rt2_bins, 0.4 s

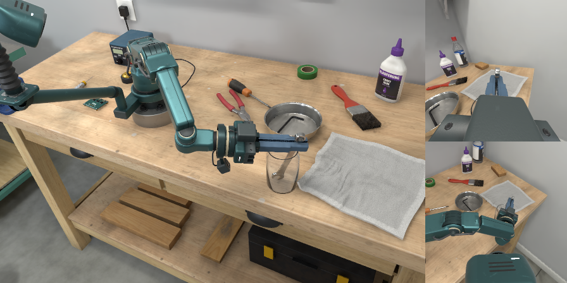R 466 -193 137, 92 37 -16, 33 -91 -23, 4. Camera 557 -785 640, -34 70 -63, 93 36 -10

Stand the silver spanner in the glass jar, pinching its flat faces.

0 128 128 128 128 128 128 156
